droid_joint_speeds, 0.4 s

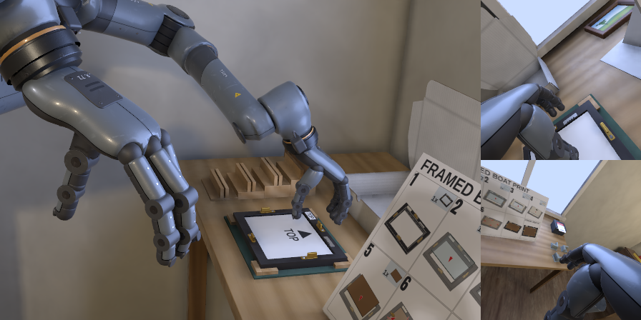R joints 38 92 -22 113 -101 70 -145, 528 -274 341, 0 0 -100, 100 0 0, 96, tips 17 -13 122, 29 106 123, 6 107 125, -18 107 121. L joints 28 71 -51 107 39 -68 85, 564 360 82, -12 -9 -99, -81 -57 15, 64, tips 17 -6 124, 27 -87 125, 6 -87 125, -16 -87 121. Torso joints 749. Base. Camera 788 -700 587, -32 88 -35, 93 36 5

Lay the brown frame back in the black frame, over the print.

[0.00, 0.00, 0.00, 0.00, 0.00, 0.00, 0.00, 0.00, 0.000, 0.000, 0.000, 0.000, 0.000, 0.000, 0.000, 0.000, 0.000, 0.000, 0.000, 0.000, 0.00, 0.02, 0.02, 0.02, 0.02, -0.01, 0.00, 0.34, 0.000, 0.000, 0.000, 0.000, 0.000, 0.000, 0.000, 0.000, 0.000, 0.000, 0.000, 0.000, 0.000, 0.000, 0.000, 0.000]
